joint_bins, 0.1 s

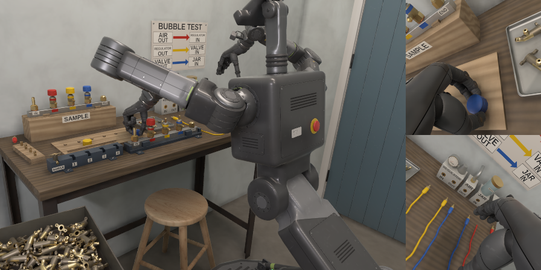R joints 119 58 -71 122 -97 98 -119, 452 -223 235, 0 0 -100, 100 0 0, 96, tips 15 -12 123, 21 106 124, 4 106 125, -13 107 122, -28 104 102. L joints 126 36 -126 111 63 -69 105, 549 181 25, 0 0 -100, -93 -37 0, 24, tips 15 -28 124, 24 -66 125, 6 -67 125, -10 -40 59, -21 -40 54. Torso joints 169. Base. Camera -509 857 479, 67 -66 -35, -69 -73 6

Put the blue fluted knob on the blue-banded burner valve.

128 128 128 128 128 128 128 255 128 128 128 128 128 128 128 128 128 128 128 128 128 128 128 131 129 130 128 132 126 125 23 128 128 128 128 128 128 128 128 128 128 128 128 128 127 126 128 128 128 128
